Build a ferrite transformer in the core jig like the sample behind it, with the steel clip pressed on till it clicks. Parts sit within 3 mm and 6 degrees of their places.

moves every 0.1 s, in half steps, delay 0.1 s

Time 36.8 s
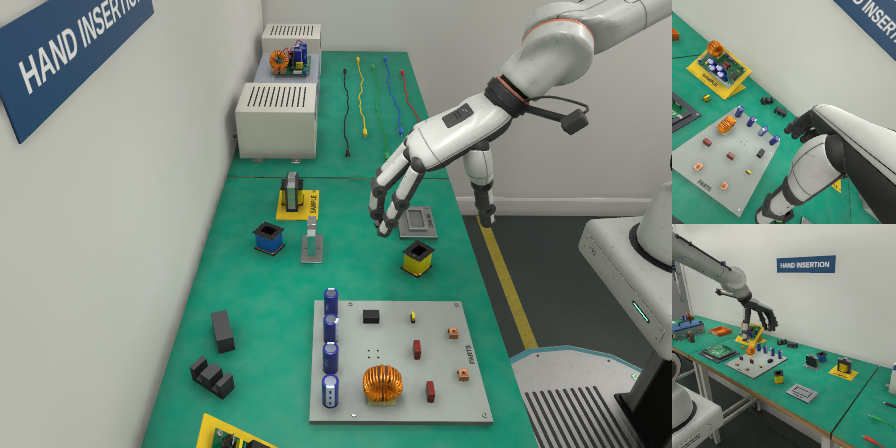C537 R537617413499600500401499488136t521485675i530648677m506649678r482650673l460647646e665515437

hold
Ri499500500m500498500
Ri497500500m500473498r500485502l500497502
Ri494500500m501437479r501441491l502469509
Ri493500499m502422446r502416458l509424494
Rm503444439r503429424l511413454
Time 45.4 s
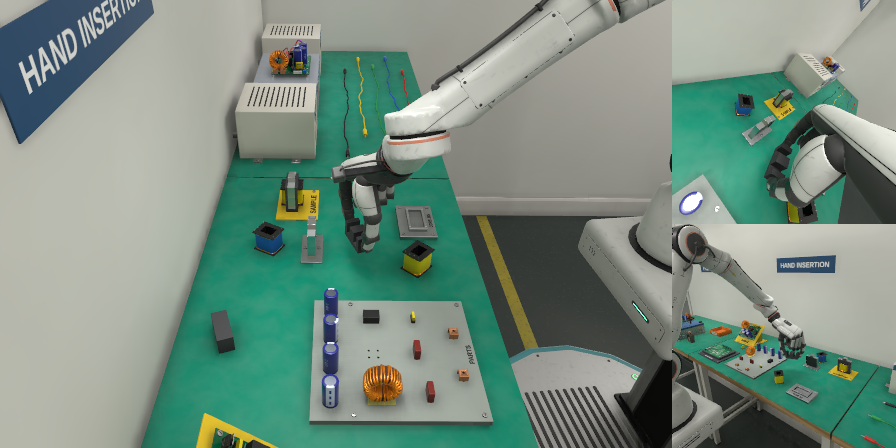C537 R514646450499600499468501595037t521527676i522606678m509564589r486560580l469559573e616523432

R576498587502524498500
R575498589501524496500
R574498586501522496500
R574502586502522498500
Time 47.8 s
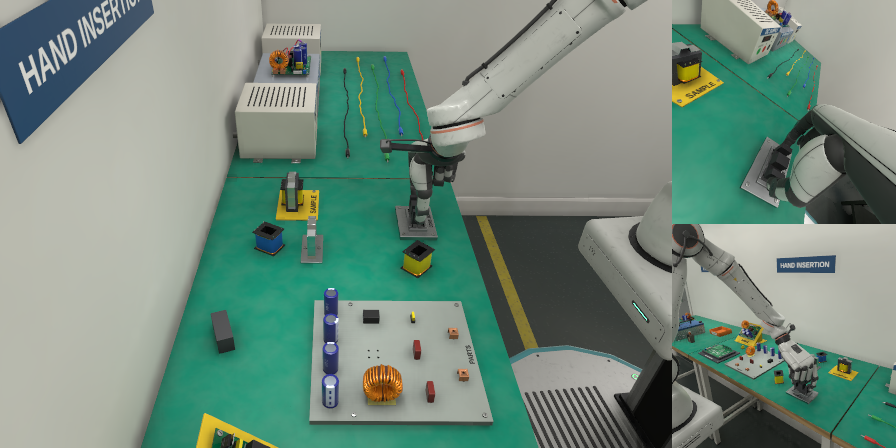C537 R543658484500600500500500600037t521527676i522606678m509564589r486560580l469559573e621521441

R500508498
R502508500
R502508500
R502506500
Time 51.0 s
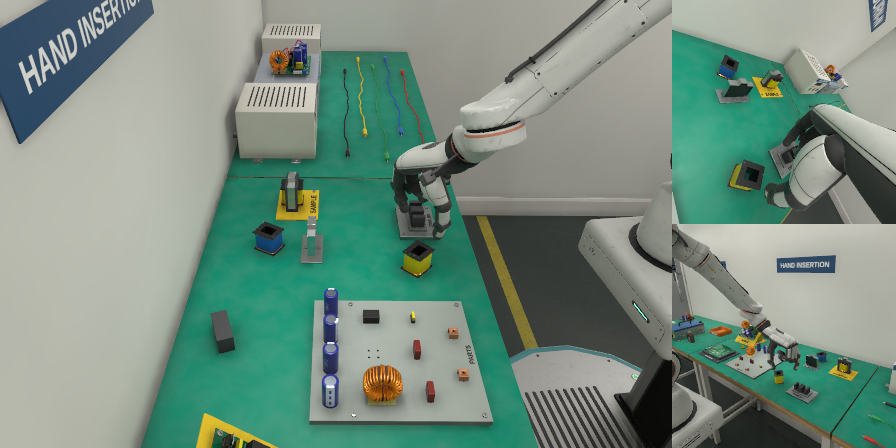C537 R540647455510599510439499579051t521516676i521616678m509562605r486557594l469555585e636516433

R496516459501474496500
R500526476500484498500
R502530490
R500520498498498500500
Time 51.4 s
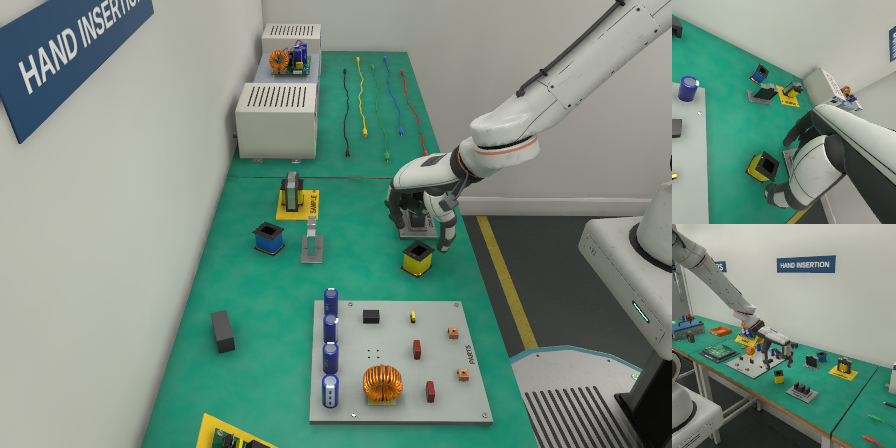C537 R539650448512598513427500568051t521516676i521616678m509562605r486557594l469555585e635517432

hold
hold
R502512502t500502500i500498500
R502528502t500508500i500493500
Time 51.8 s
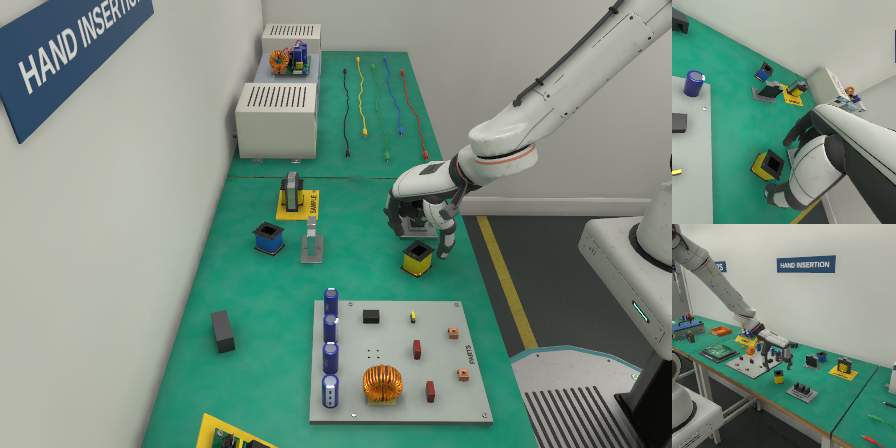C537 R539653448512598513426500568051t521516676i521616678m509562605r486557594l469555585e633517432

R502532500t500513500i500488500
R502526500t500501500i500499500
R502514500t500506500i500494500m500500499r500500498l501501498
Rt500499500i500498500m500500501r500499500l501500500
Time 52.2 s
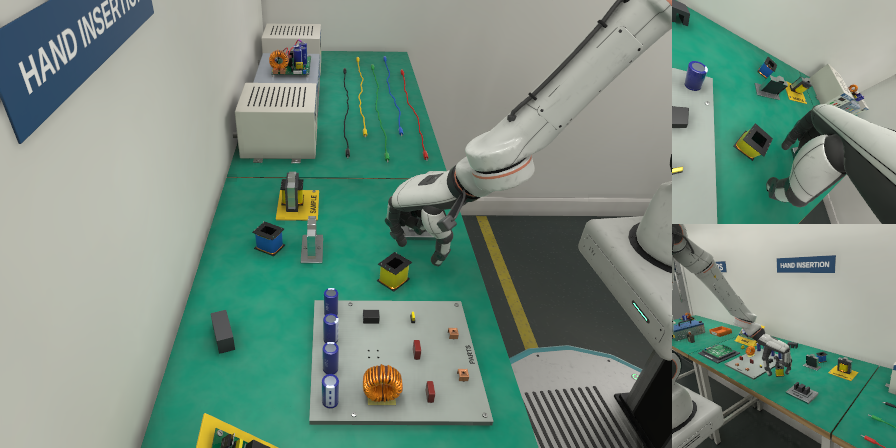C537 R539659448512598512427500568037t521526676i521607678m509562605r486557594l469555585e628518431

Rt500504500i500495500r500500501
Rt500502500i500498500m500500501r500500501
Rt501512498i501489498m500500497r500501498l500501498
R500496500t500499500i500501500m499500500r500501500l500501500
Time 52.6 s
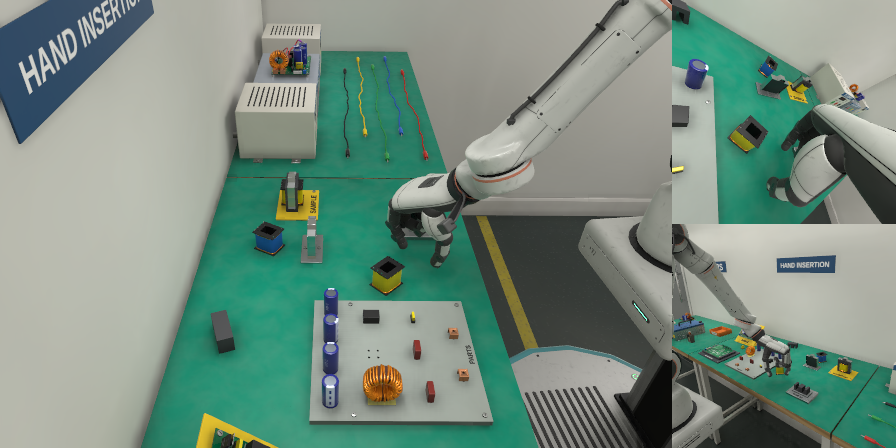C537 R539659448512599512427500568035t521527676i522605678m509562606r486557594l470555585e628519431

R500482500t500497500r500500501
R500466500i499507501m500500502l500499501
R491450493497500504500
R478442484493502505500
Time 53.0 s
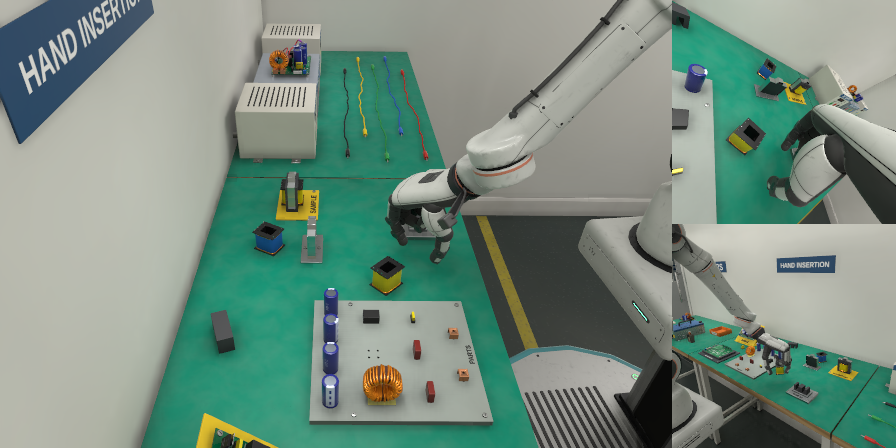C537 R539656448512599512427500568035t521527676i522605678m508562606r486557594l470556585e630518432

R457456467489506508500l501500500
R440480456486510514500
R442504457488508514500
R455516465490506511500
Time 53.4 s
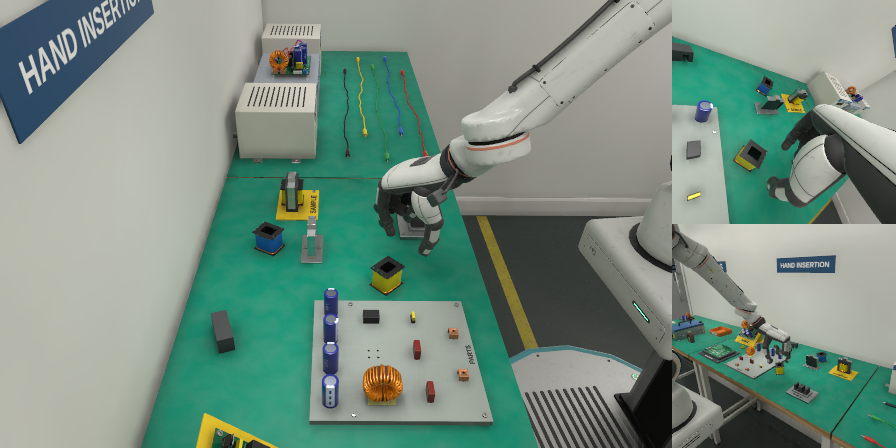C537 R528647440504600504430500571036t521527676i521606678m509562606r486557594l470555585e630518431

R477524480493504507500
R493524495
R500516500
hold
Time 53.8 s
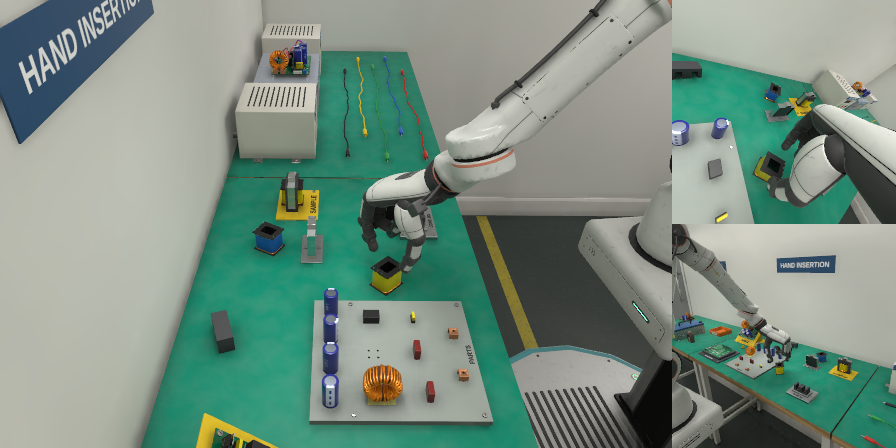C537 R523652435500600500432500573036t521527676i521606678m509562606r486557594l470555585e626519430

hold
hold
R502512502500498500500i500499500
R502528502500496500500t500507499i500493499m500500498r500500498l500500499
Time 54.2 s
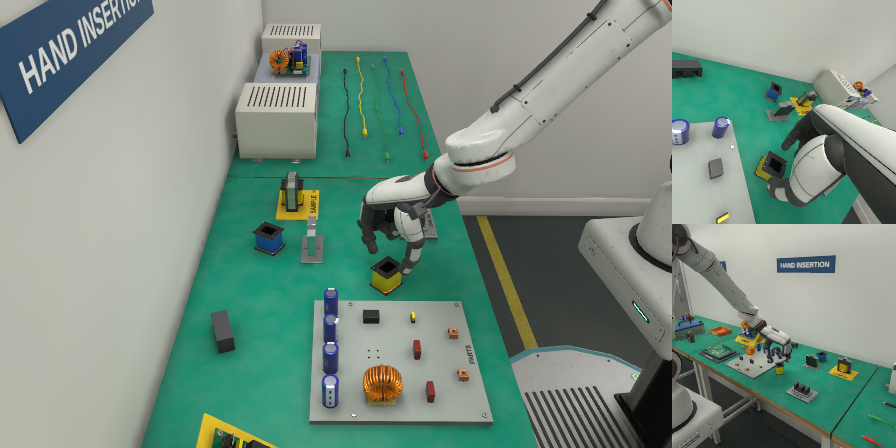C537 R523653435500600500432500573036t521527676i521606678m509562606r486557594l470555585e625520430

R504532503t500502500i500498500m500501500r500500499l500501500
R504524503500498500500t500505500i500495500m500500499l500500499
R502514500t501512499i502488498m500500497r500501497l500501497
R502504500500498502500t500502500i500497499m500500501r500500501l501500500
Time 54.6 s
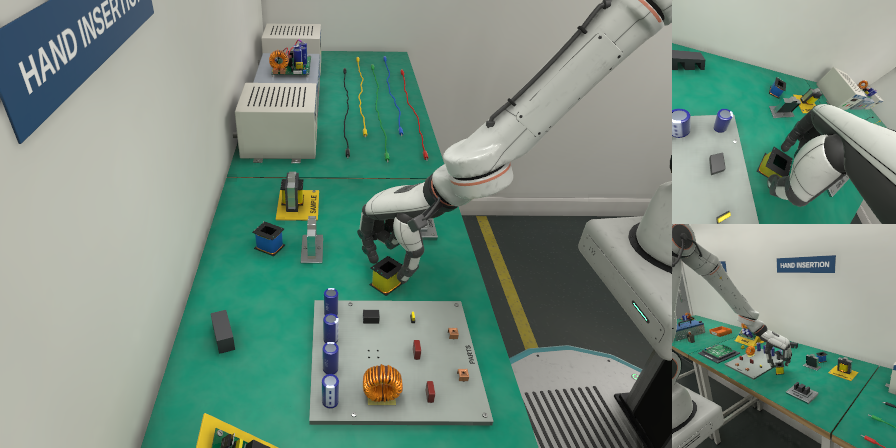C537 R523659436500600500430500571031t521530676i522603678m509562605r486557593l470556584e622521429

Rt499496501i499504501
Rt499493501i498507501l500499502
Rt500500501i499501501
Rt500509500i500492500
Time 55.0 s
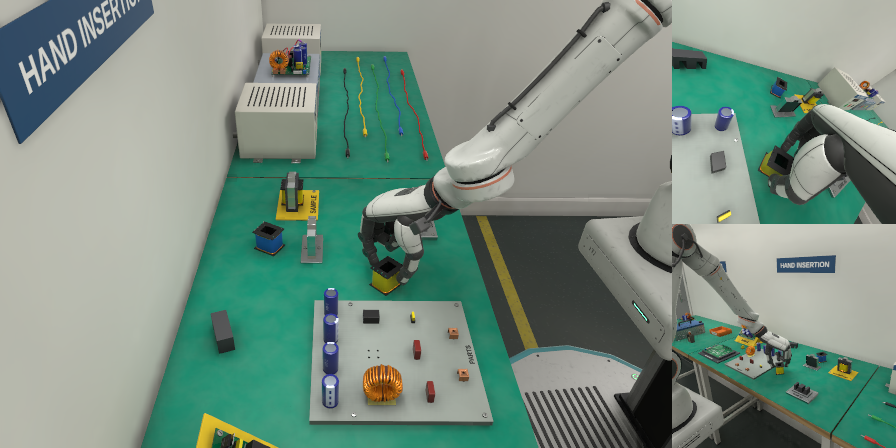C537 R524659436500600500429500571030t521531677i521602678m509562605r486557594l470556584e621521429

R502500500t500503500i500498500
Rt501507499i501493499m500500498r500500498l501500499
Rt501513497i501488497m500499495r500500496l501501496
Rt501520495i502481495r500500496
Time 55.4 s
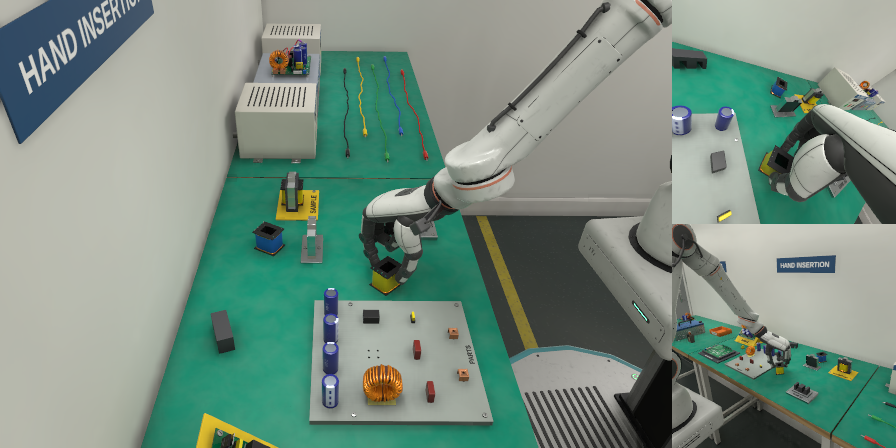C537 R524660436500600500429500571022t521536676i522598678m509562605r486557593l470555584e621521429

Rm500500495r500500496l501501496
Rm500500495r500500496l501501496
Rr500500496
R500494502t502517496m500500496r500501496l500501497
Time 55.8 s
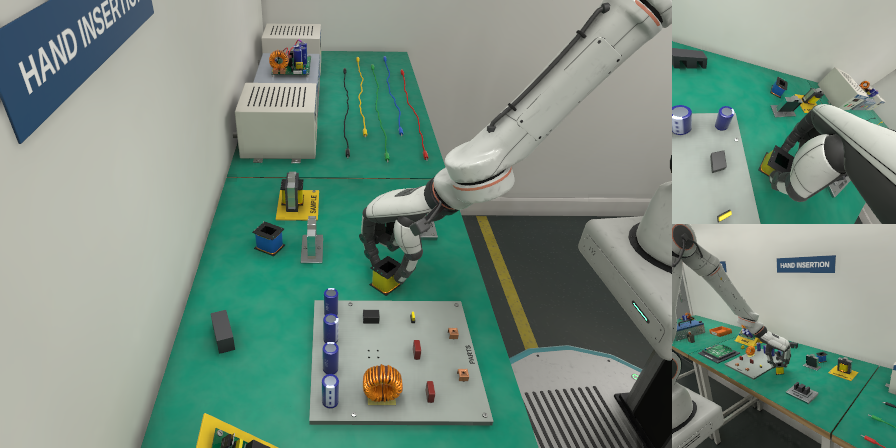C537 R524660436500600500429500571020t521538676i521596678m509562599r486557588l470557579e621521429

R502478502m500500496r500501496l500501497
R503460505500502500500
R509444518500508500500m500500496r499501496l500501497
R516440537500516500500
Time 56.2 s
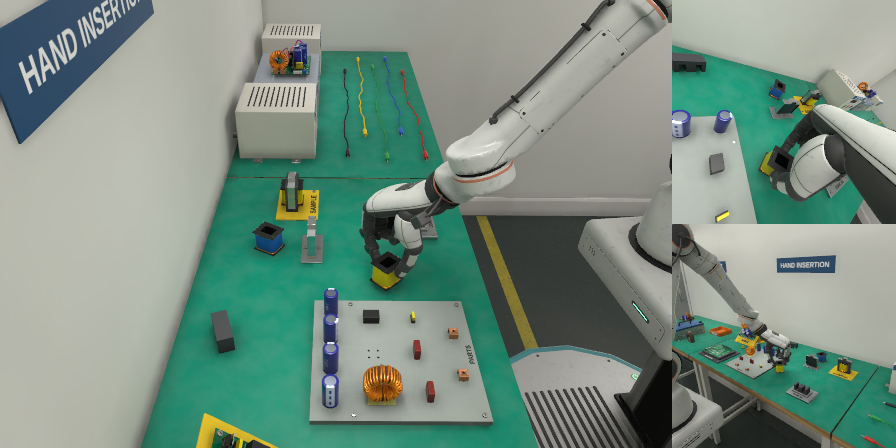C537 R524654436500600500430500572020t521538676i521596678m509561593r486558583l470558575e626519430

R523454558500526500500m500501497r499501497l500501498
R531474574500534500500
R532486578500536498500m500502498r500502499
R532486578500536498500
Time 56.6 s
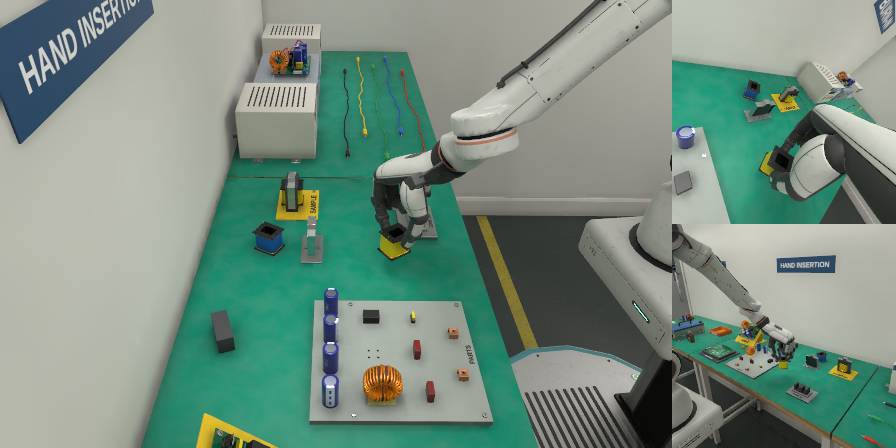C537 R529646449499600499446500584020t521538676i521596678m509562590r486559580l469559573e632517433

R532484580502536498500
R534484580502536500500r499502499
R534486580502538500500
R532486578502536498500
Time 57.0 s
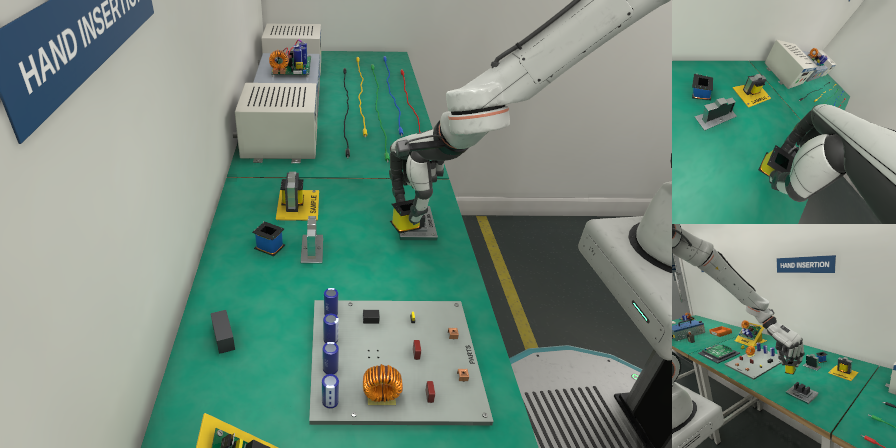C537 R535643464499600499467501594021t521538676i521596678m509564589r486560580l469559573e634517435

R531486576502534498500
R528492567502532498500
R521508550502524498500
R513524530502514498500
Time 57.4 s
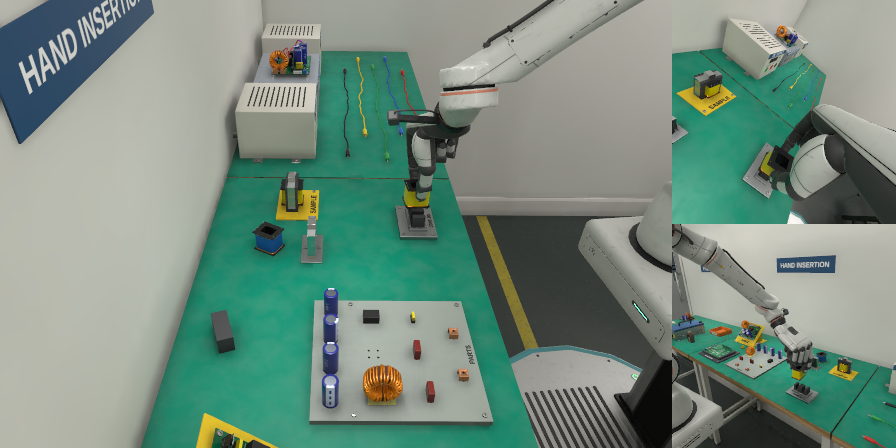C537 R542641481499600499495501600021t521538676i521596678m509564589r485561580l469559573e632517439

R508528513
R503522505502502500500
R502514500
R500508500
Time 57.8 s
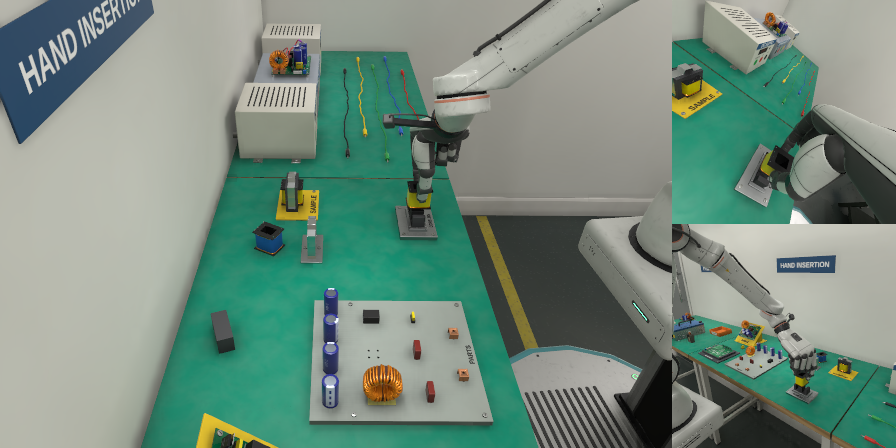C537 R543647484499600500499500600021t521538676i521596678m509564589r485561580l469559573e629518439

hold
hold
Rt500518496i503482496
hold
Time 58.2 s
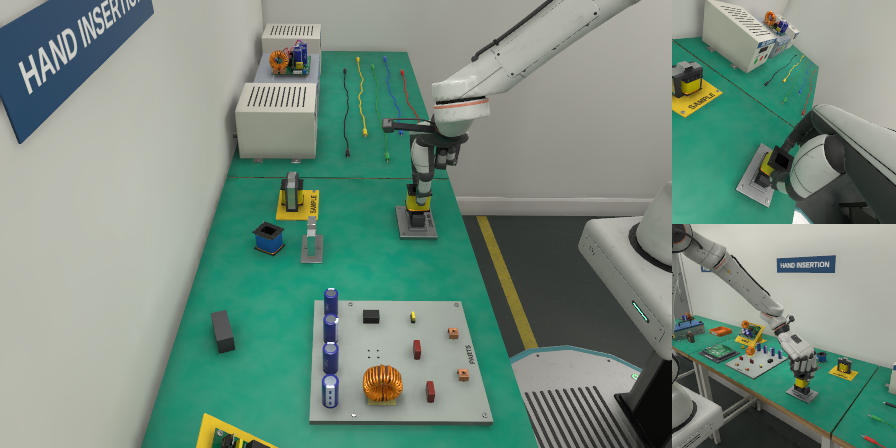C537 R543648484499600500499500600021t521538676i521596678m509564589r485561580l469559573e628518440

R502498500
R502502500
R502508500500498500500
R502512500
